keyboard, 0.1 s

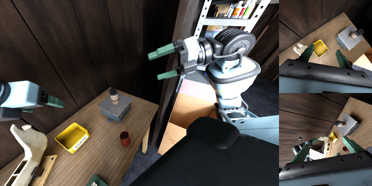R 62 144 309, -92 39 11, 40 82 40, 110. L -292 215 194, -12 84 52, 97 0 23, 73. Base. Camera 480, 0 64 77, 100 0 0

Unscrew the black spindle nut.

R> a9 f4 s1 k3 e1 l2
